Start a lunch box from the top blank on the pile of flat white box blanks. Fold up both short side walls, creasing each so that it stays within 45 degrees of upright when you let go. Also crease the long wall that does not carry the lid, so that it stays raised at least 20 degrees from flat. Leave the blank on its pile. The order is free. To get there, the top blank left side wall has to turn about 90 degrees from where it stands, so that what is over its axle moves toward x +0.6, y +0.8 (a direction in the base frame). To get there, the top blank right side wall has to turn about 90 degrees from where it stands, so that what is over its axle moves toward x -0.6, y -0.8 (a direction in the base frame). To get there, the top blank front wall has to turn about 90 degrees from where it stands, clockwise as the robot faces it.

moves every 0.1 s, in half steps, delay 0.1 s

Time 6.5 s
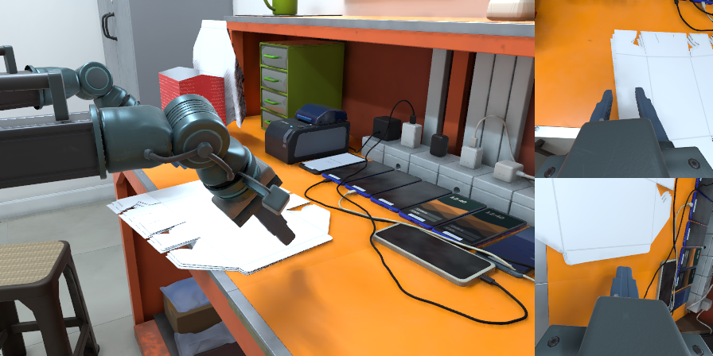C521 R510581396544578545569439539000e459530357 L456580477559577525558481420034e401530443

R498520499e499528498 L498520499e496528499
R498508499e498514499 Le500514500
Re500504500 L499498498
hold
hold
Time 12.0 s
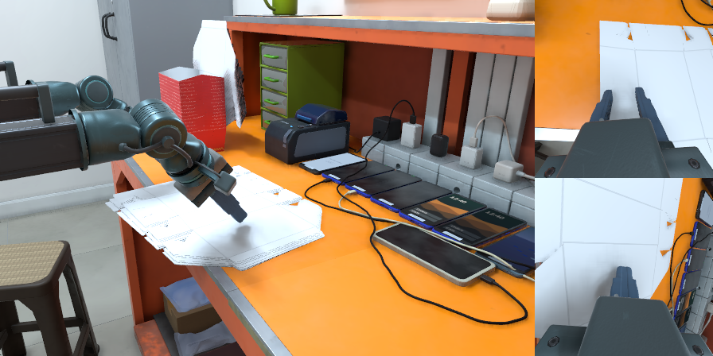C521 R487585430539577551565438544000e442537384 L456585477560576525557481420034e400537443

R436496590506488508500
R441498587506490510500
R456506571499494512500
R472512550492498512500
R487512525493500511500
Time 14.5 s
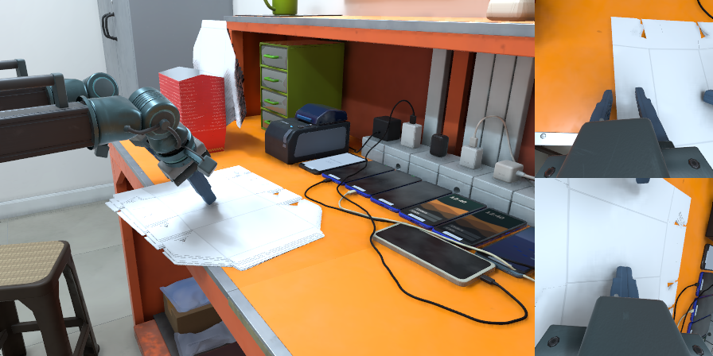C521 R474588451525582552570448549000e438537402 L454587483557580521557481420034e401537451

L499504498496500505500
hold
L498498499
L498498499498500501500
L498500499
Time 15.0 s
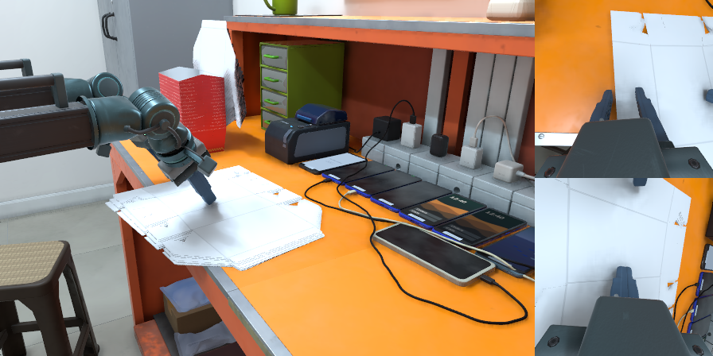C521 R474588451525582552570448549000e438537402 L454588483554582519557481420034e403537452

L500500500499502502500
R498496499500500500500 L498496499500500500500
hold
hold
L501496498
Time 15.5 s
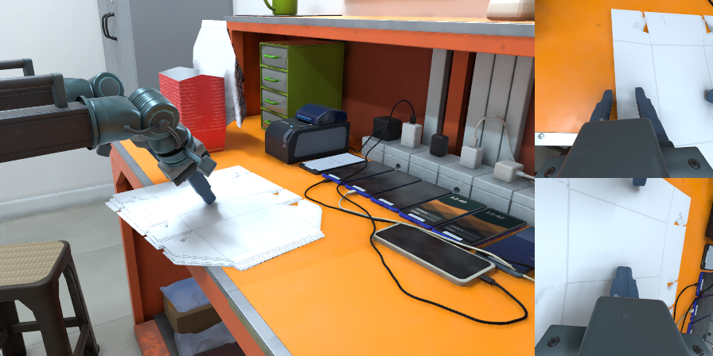C521 R474588451525582552570447549000e438537402 L454589483554582519558481421034e403537453

hold
hold
L501496498500502500500
L502496494
R500498500500502500500 L505496491500502500500
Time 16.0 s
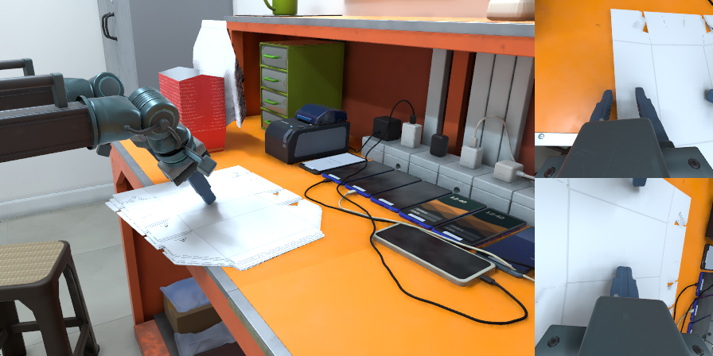C521 R474588451525582552570448549000e438537402 L454589483554582519557481420034e403537453

L505494491
L504494495501500498500
L501492496499500496500
L499490498496500493500
L498486499491500489500
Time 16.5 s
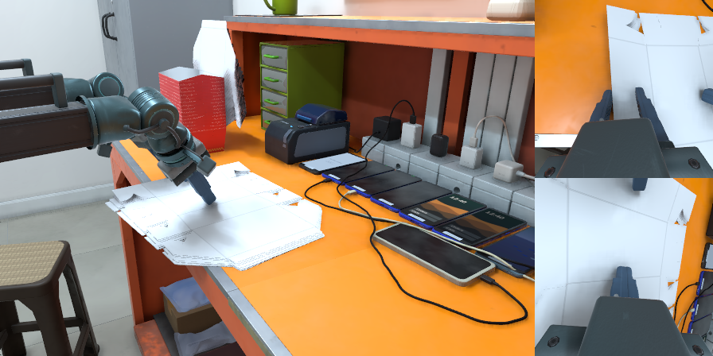C521 R474588451526582551570448548000e438537403 L455588482556581517556479420034e402537452

L499482498489498487500
L501480496490498485500
L504478495492498485500
L507478489500496485500
L511478482505496489500
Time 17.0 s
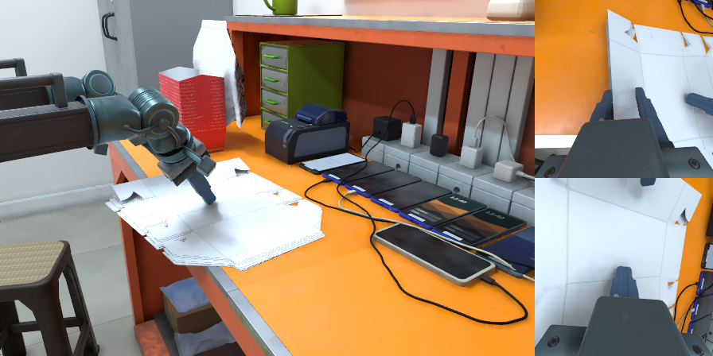C521 R474588451526582551570448548000e438537403 L456584481565575513554466423034e399537454

L513484477512496493500
L516488473519498499500
L518494472522498504500
L518496474523498508500
L515500475520500510500
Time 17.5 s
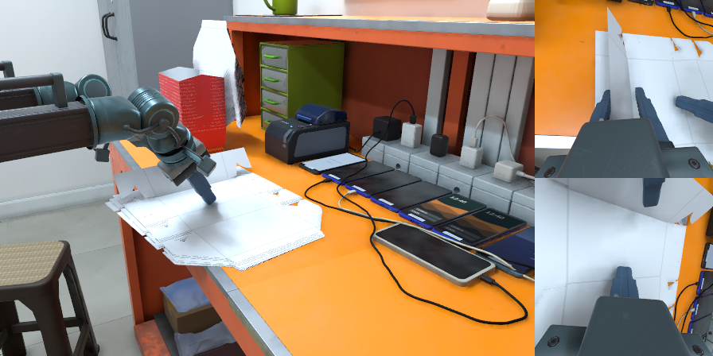C521 R474588451526582551570448548000e438537403 L460582475565572525556477420034e400537443

L512500480516500511500
L507502489512500510500
L501502496508500508500
hold
hold
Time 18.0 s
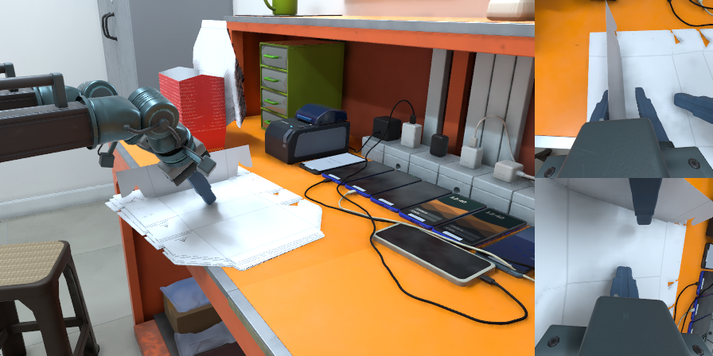C521 R474588451526582551570448548000e438537403 L462583472559573534557491418034e405537435

hold
hold
hold
L500496500
hold
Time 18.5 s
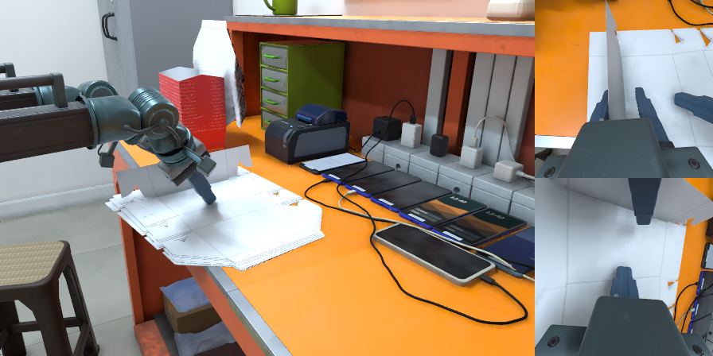C521 R474588451526582551570448548000e438537403 L462583472559573534557491418034e405537434

hold
hold
L499496498500500500466
hold
hold
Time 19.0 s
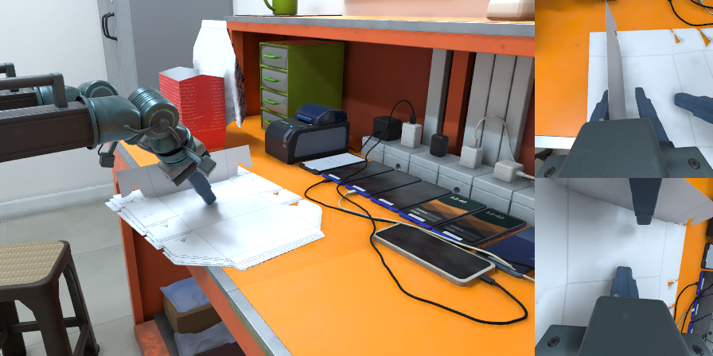C521 R474588451526582551570448548000e438537403 L462583472559573534557491418034e405537435

L500496500
hold
hold
R498494499502500499500 L498494499495500496500
R498486499506500493500 L498492501486500490500
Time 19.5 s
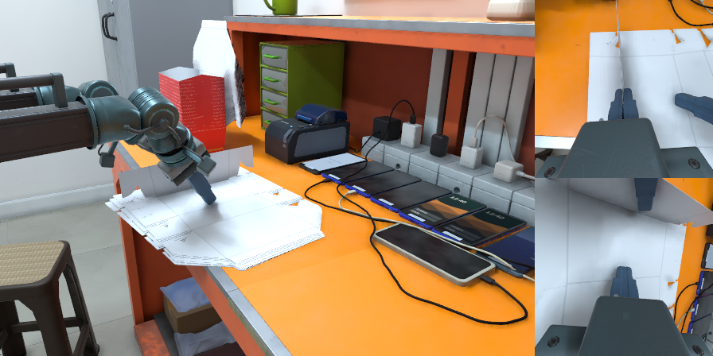C521 R474588451526582552570447548000e438537402 L462583472560573533557490419000e405537435

R496482499511494497500 L495490503483500487500
R493478496517488507500 L495488503489500489500
R492478492519484516500 L496488501492500492500
R492480492517484519500 L496488499494500492500
R489478493516484517540 L496490501495500495500
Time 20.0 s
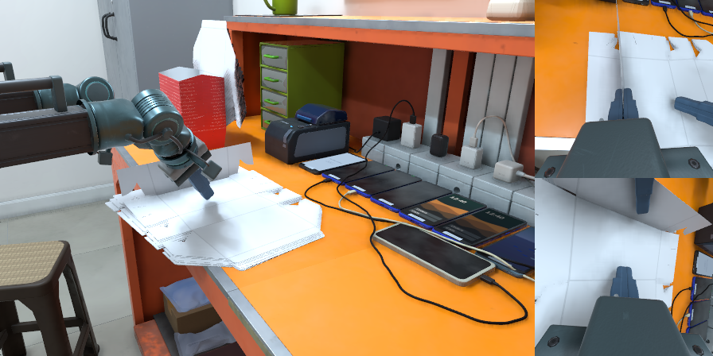C521 R472584450514575564569446548000e443537395 L461581473566571525556476421000e401537439

R488476490515486513540
R484474489516488511540
R484474489516488511540
R483470487516488511540
R478466483519486514540
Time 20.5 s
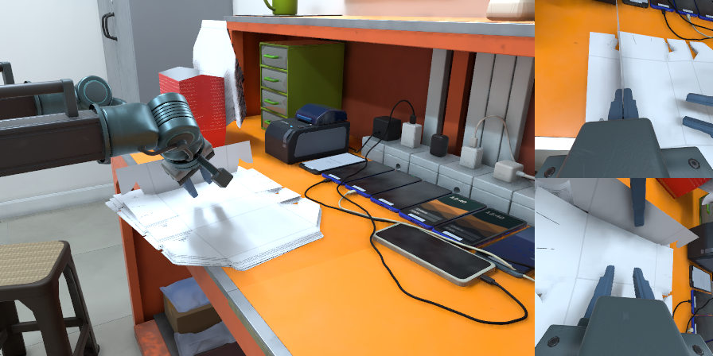C521 R469579448499566575570447548042e449537386 L461581473567570524556475421000e400537440

R477468485516488511534
hold
hold
hold
hold
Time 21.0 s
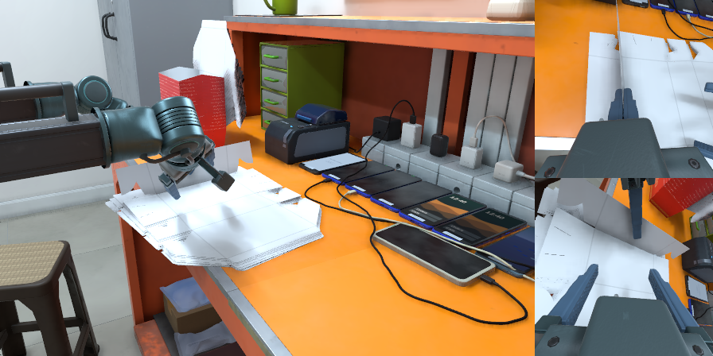C521 R466575446492561579569447548076e450537383 L461581473567570524556475421000e400537440

hold
R496494499
hold
R496494499500500500500
hold
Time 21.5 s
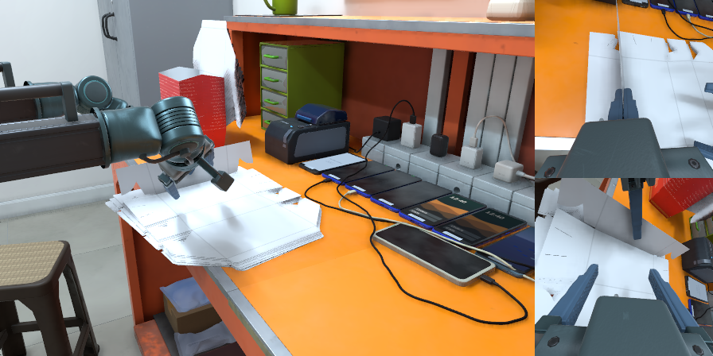C521 R466575446492561579570447548076e450537382 L461581473567570524556475421000e400537440

hold
R488496490499502502500 L499492502495500496500
R480496482498504506500 L499488504490500491500
R470496475500506508500 L498484506487502488500
R463496475499508510500 L500482506483502487500
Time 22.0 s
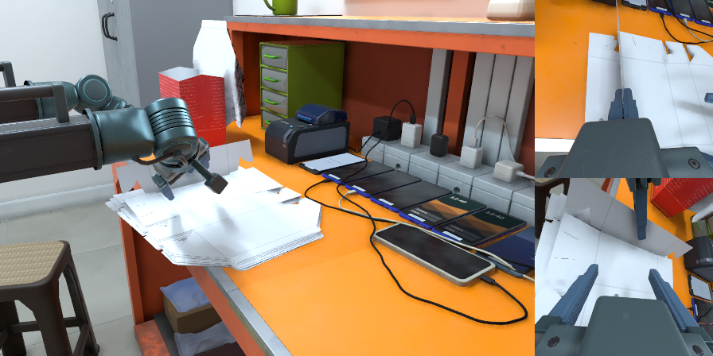C521 R464575444492561579572449547076e448537381 L461580473570569521554469422000e400537442

R456496478499510510500 L500482506481500486500
R453498481497510510500 L498482506479500486500
R451500489497508512500 L496480505478500488500
R447500498495510511500 L496480505477500487500
R445504512495510505500 L497482503480500490500
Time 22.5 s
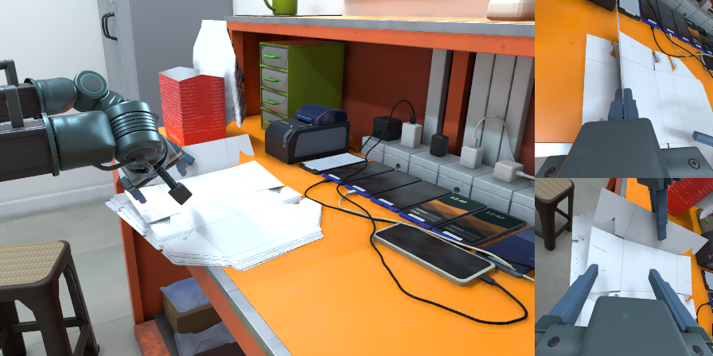C521 R452576439492561579580457542076e437537376 L462577475577563508549449430000e396537450

R449508525493512496500 L498486501485500494500
R466514532491512489500 L498492499493500496500
R483516533489512487500
R495514526489510489500
R499512518490508491500
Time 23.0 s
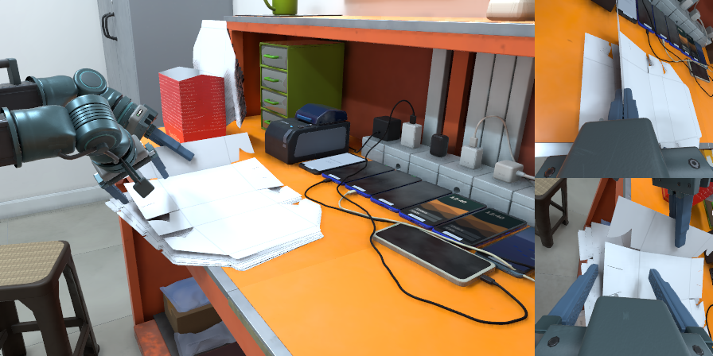C521 R443579446504568573582456536076e422537383 L461575476580560503547441435000e395537454

R500506508
R499500502499502498500
hold
L498496499
R498496499
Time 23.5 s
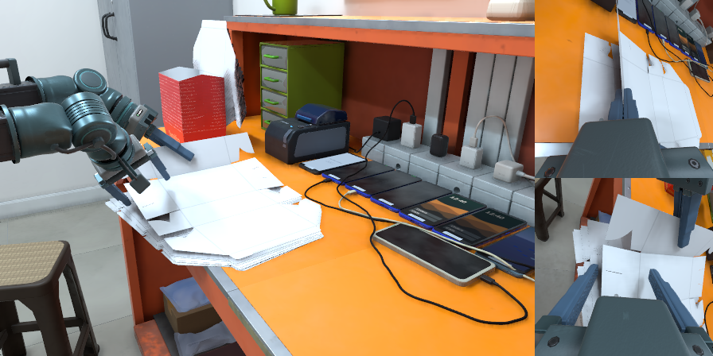C521 R444581448508570571582455536076e419537388 L461575476580560503547441435000e395537454

R504492501502498501500
R508490502506496502500
R510486501508496502500
R506484500507496504500
R505480497509494505500
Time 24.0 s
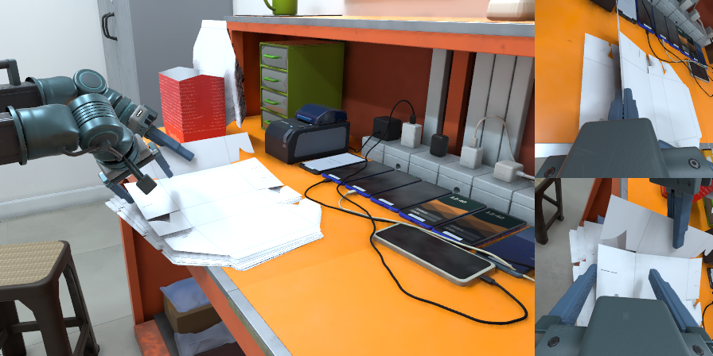C521 R445580449506567574581454536076e421537387 L461575476580560503547441435000e395537454

R507476496511494505500
R519468499515492506500
R529460506519490507500
R535458508521488508500
R535460510519490507500
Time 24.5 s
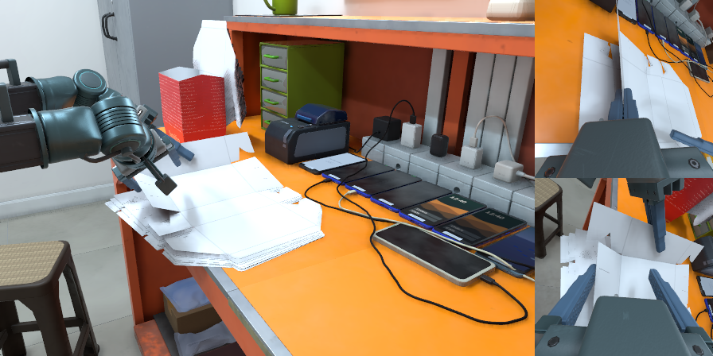C521 R450573449496557582582454535076e430537383 L461575476580560503547441435000e395537454

R532468511515492506500
R530474512509494505500
R526482511505496504500
R520488510504498501500
R514492508
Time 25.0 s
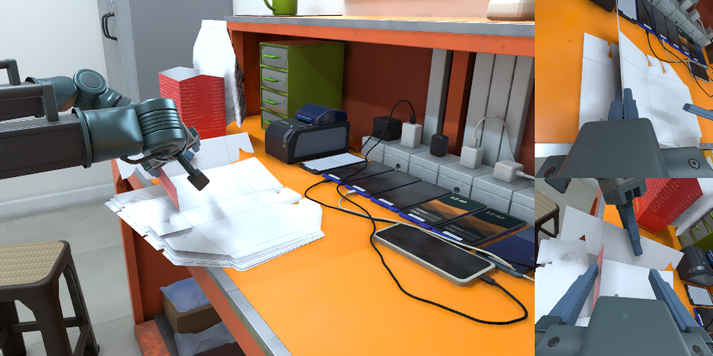C521 R458568452489548587582455536076e444537383 L461575476580560503547441435000e395537454

R507494506
R496494499
R486496492
R478500488498502499500
R475504487496502499500
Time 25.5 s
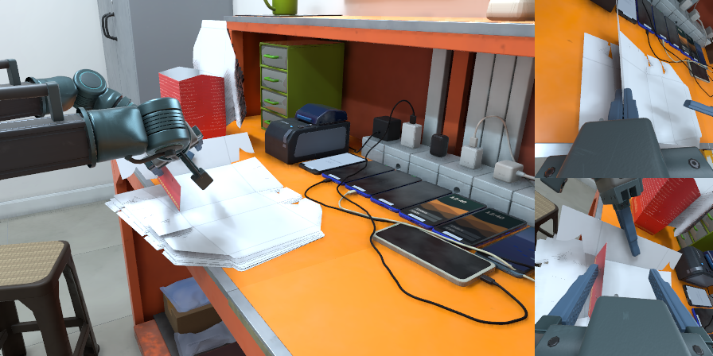C521 R458567452489548587582454536076e444537383 L461575476580560503547441435000e395537454

R473508486493504496500
R471510484490504497500
R477512477491500504500
R486510469491496510500
R493508467491496510500
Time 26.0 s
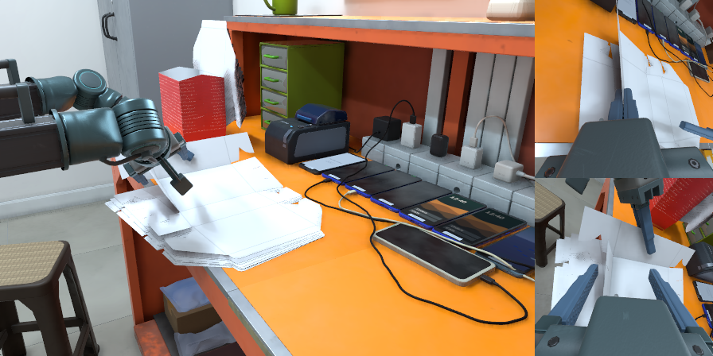C521 R452571448490553584582457537076e438537381 L461575476580560503547441435000e395537454

R491504473493496509500
R494500484
hold
hold
hold
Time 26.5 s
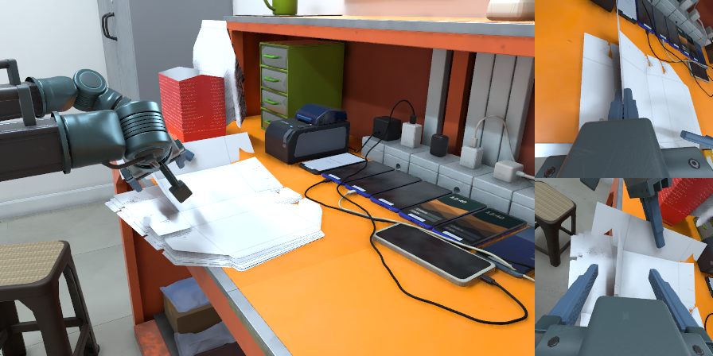C521 R451572444485556582584463541076e439537378 L461575476580560503547441435000e395537454

hold
L501504498509500507500
L502514494519500514500
L502520492528500518500
L502520492532500521500
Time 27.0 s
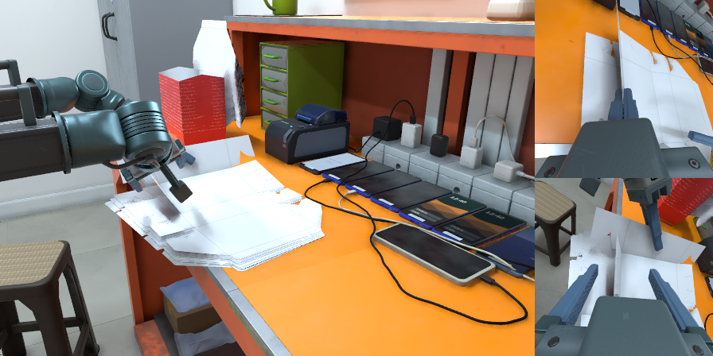C521 R451572444485556582584463541076e440537378 L462577475576564508550450430000e396537452

L502516492532500521500
L502512492528500520500
L502506492524500517500
L502502494519500514540
L499498496511500507540
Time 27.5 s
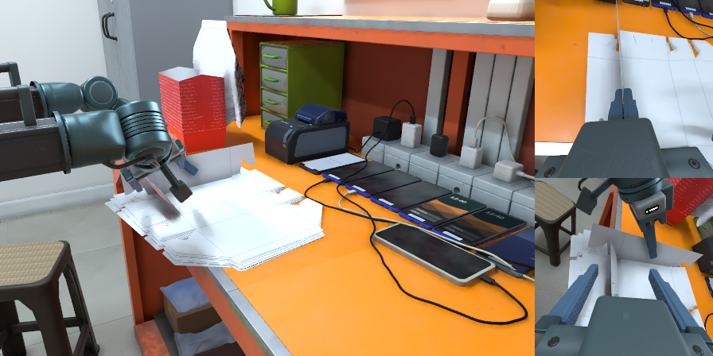C521 R451572444485556582584463541076e440537378 L463582474565571526556478420000e403537441

L498496499503500503540
L498494499500500500540
L499494498500500500540
L497494497500500500539
hold
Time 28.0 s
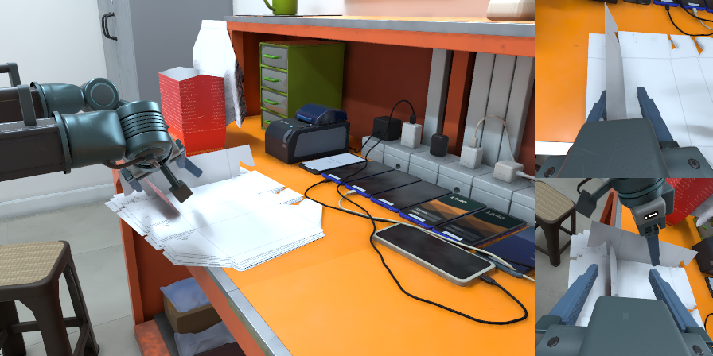C521 R451572444485556582584463541076e440537378 L463582473564572528557481420054e404537439

hold
hold
L497496503
L494496507
L490494512
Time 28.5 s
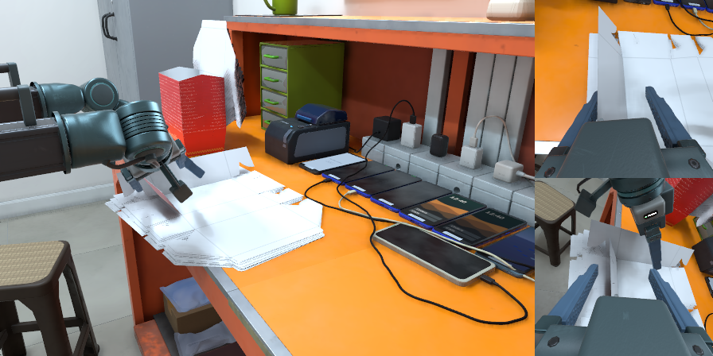C521 R451572444485556582584463541076e440537378 L463582474564572528557481420064e404537439

L485494517
L482494522
L481496524
L481496524
L483494522
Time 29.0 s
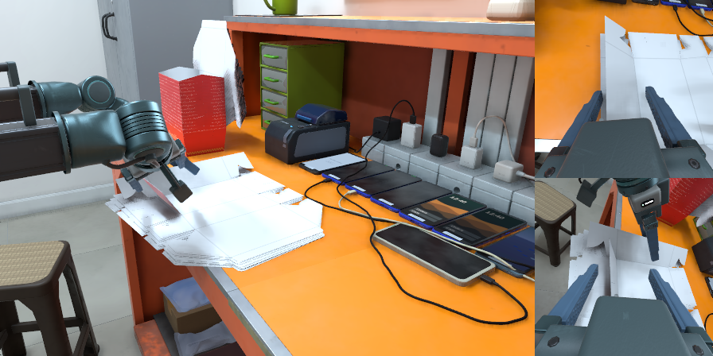C521 R451572444485556582584463541076e440537378 L459582479564572528556481420064e401537443

L488494513
hold
hold
hold
hold
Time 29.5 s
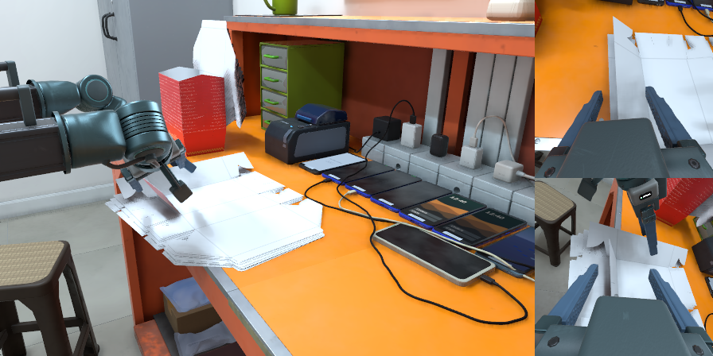C521 R451572444485556582584463541076e440537378 L457582482564572528556481420064e399537446

hold
R499486498e501488502 L498486499e501488502
R499470498e501472502 L498468499e501472502
R496452499e502460501 L498452499e499460502
R496442499e502454499 L499440498e496454501
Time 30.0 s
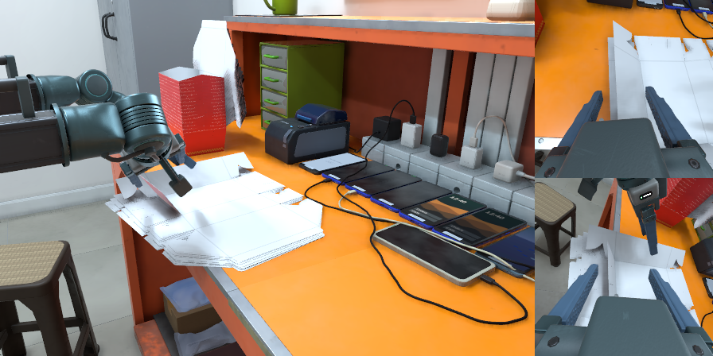C521 R451567443485556582584463541076e440532378 L457577482564572528556481420064e399532446

R498438499e502454499 L499436498e494454498
R499442498e504454499 L498440499e496454501
R498448499e503454503 L498448499e501454504
R498462499e502460507 L498462499e507460506
Re503478505 Le505478504
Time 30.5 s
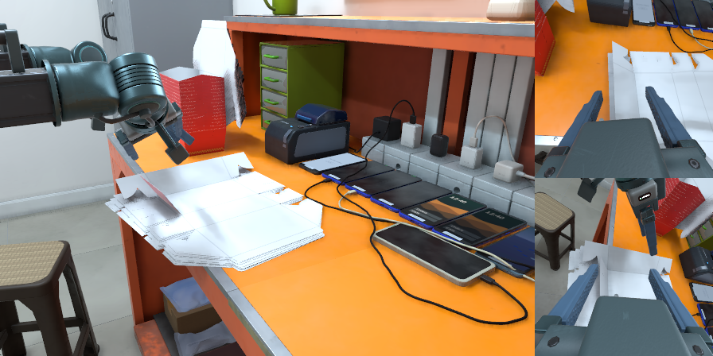C521 R451555444485556582584463541076e440520378 L457565482564572528556481420064e399520446

hold
hold
hold
R499496498500500500460 L501494498500502500515
R501500498497500497460 L512498493499514502500
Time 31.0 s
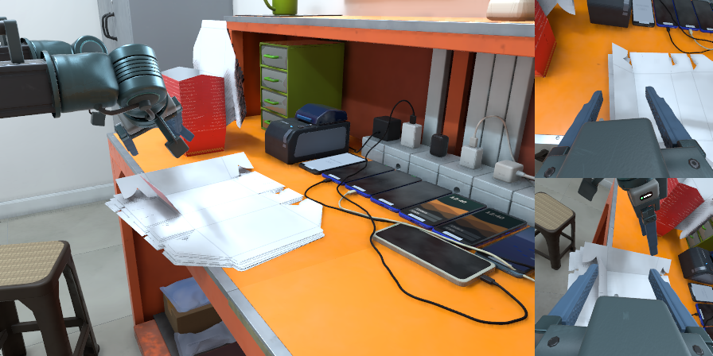C521 R451555444485556582584463541076e440519378 L457565482563572528556481420064e399519446

R502508499493502494460 L526502489499526504500
R504514501490504491460 L540504484500536506500
R506516500489504489460 L547506480500544508500
R508516500489504487460 L548506478500546508500
R508518500487506486464 L547506480502544509500
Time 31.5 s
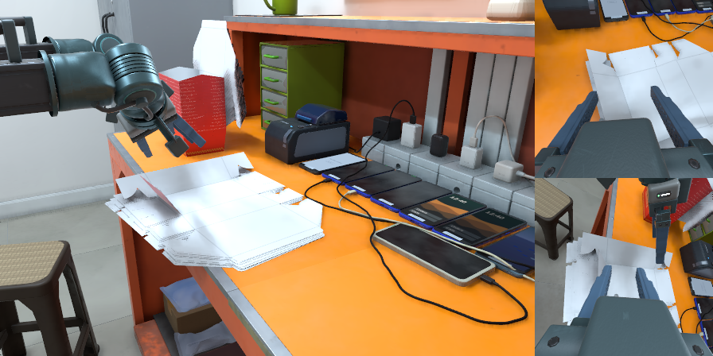C521 R453559444491562578582460541029e438519380 L466567478565575509532483407079e406519453

R508518500487506488500 L545506479502544509500
R509516498486504490500 L543504481502542507500
R511516499487504488500 L543504481502542507500
R508516500487504488500 L543504481502542507500
R508516500486504490500 L542504485503540505500
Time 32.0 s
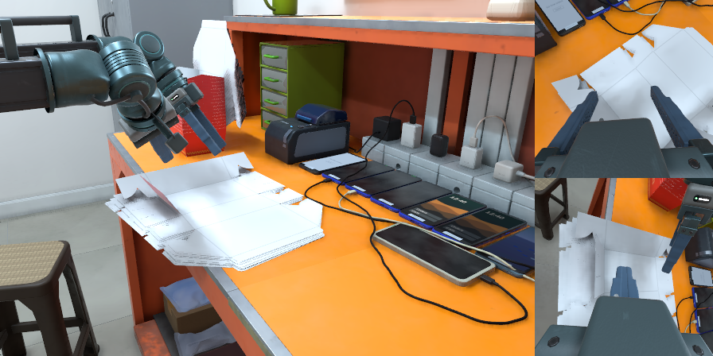C521 R456564444501571570579456543000e435519384 L479570473558580486495486401079e422519463

R510516501486504490500 L539502486505540505500
R510514501486504490500 L537502487505540505500
R511514499486504490500 L537502487505540505500
R511514499486504492500 L536502489505540504500
R510514501486504492500 L535502493505540504500
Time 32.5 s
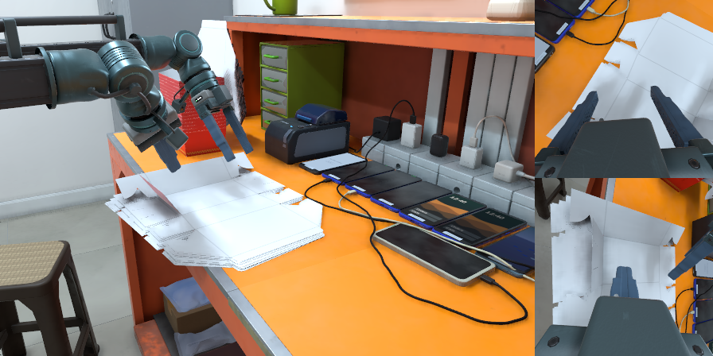C521 R459569444510579560577455546000e433519390 L489572470546583469460489409079e440519471

R510512501484504491500 L534502497505540504500
R510512501483502493500 L534502497505542504500
R513512499483502493500 L532502496505544504500
R513510499485502494500 L529502500505540504500
R508508500487502496500 L524500503506536502500
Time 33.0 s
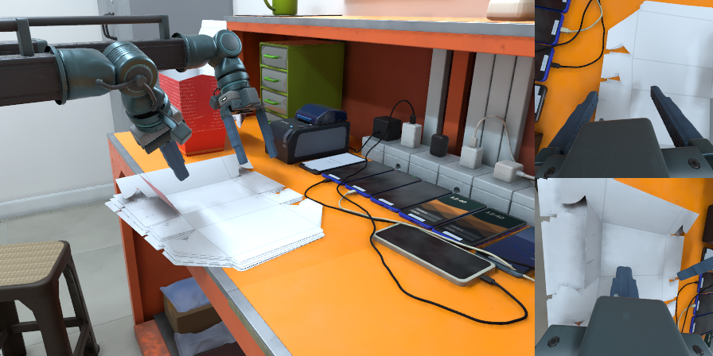C521 R463574445517586548575457550000e432519397 L499574469529586459429491430079e459519477

R506504500490502497500 L516498502504528501500
R502500499494502498500 L506496502502516501500
hold
hold
R498494499
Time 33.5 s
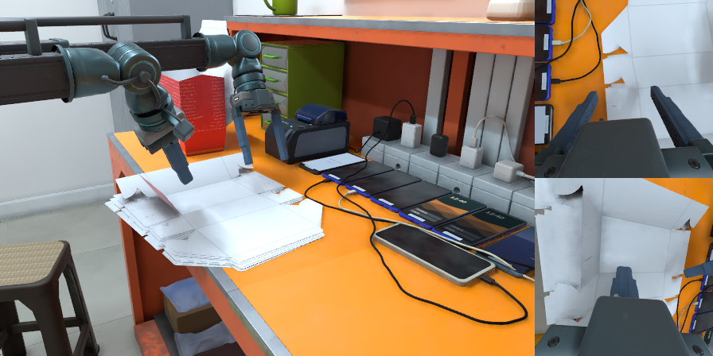C521 R464575445519589543575459552000e433519401 L502575470521587456418492443079e469519480

hold
R498500499 L498498499
R498512499e501518502 L498512499e501518502
R498530499e501534502 L498528499e502534501
R498542499e503544503 L498540499e502544499
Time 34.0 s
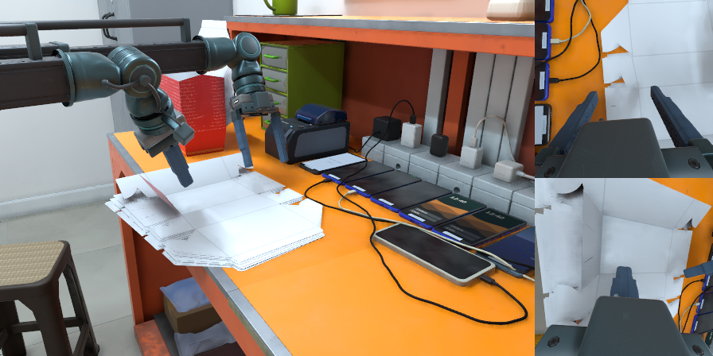C521 R464577445519588543575459552000e433521401 L502577470521588457418492443079e469521480

R499544498e501546502 L498542499e502546501
R499534498e502538501 L498532499e502538501
R499516498e502522501 L498516499e501522502
R498500499
hold
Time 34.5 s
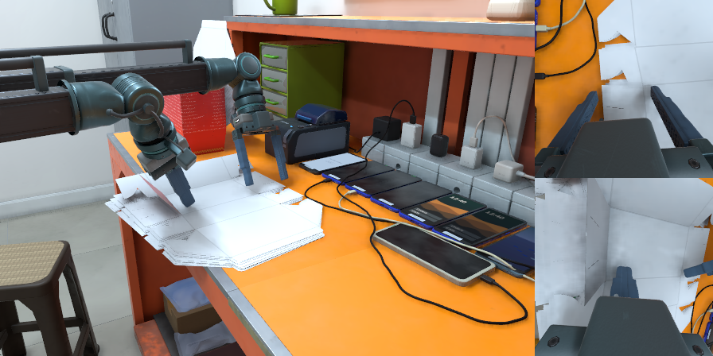C521 R464587445519588543575459552000e433531401 L502586470521587456418492443079e469531481

hold
hold
R498500499496500505500 L499496498504500501500
R498506499493500511500 L499500498505500504500
R499506498492500512500 L499502496505500504500
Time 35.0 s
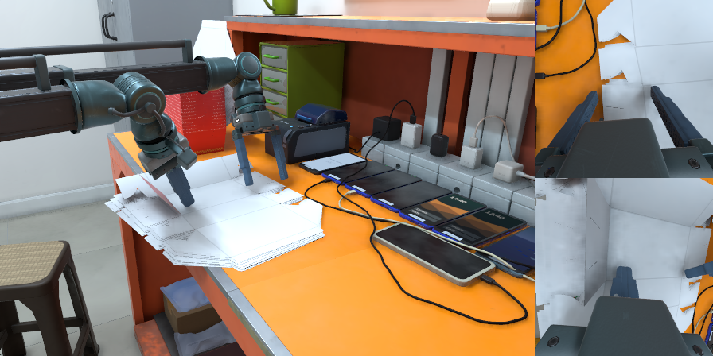C521 R464587445516590541576462553000e434531402 L502586470521588458418492443079e469531480

R499504498493500509500 L497500497505502504500
R498498499496500505500 L497496497
R496496499 L498494499502500501500
hold
L499494498
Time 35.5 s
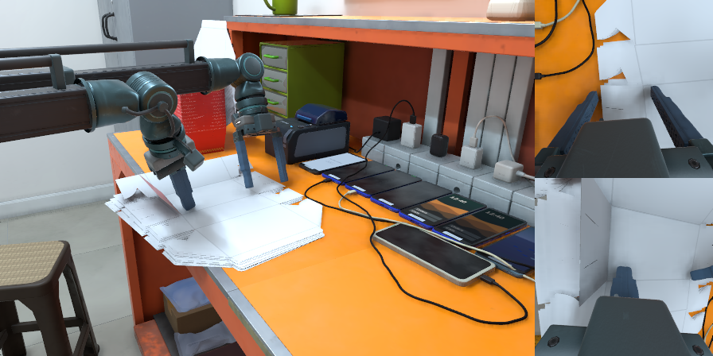C521 R464589445511592538578468554000e438531404 L502588470519590460418492443079e470531478

hold
hold
hold
hold
hold
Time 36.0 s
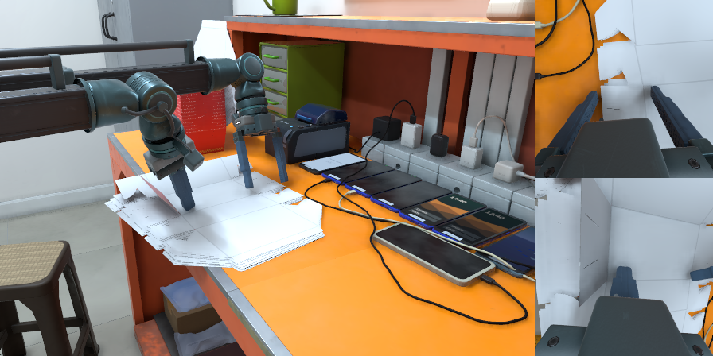C521 R464589445511592538578468554000e437531404 L502588470519590460418492443079e470531478

hold
L498496499502500501500
L498498499503500503500
hold
L499496498504500501500
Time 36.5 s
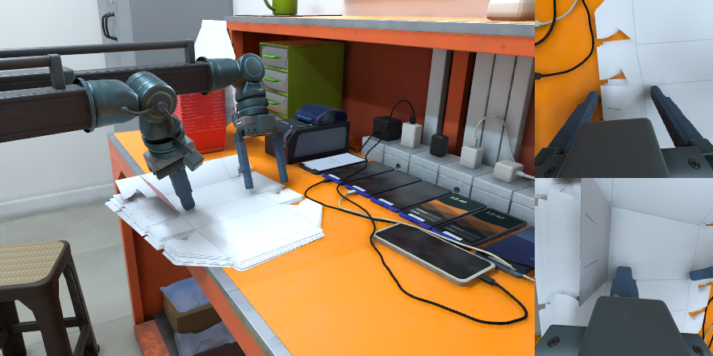C521 R464589445511592538578468554000e437531404 L502588470517591462418492443079e471531477

L496496499
L496496499503500503500
L498496499
L501496498504502501500
L498496499504502501500
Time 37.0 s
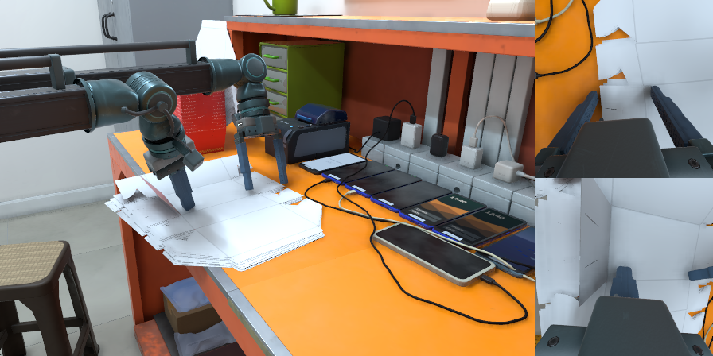C521 R464589445511592538578468554000e437531404 L502589470516592464418492443079e471531476

L498496499503500503500
L498496499
L498494499500500500500
L498496499500500500500
hold
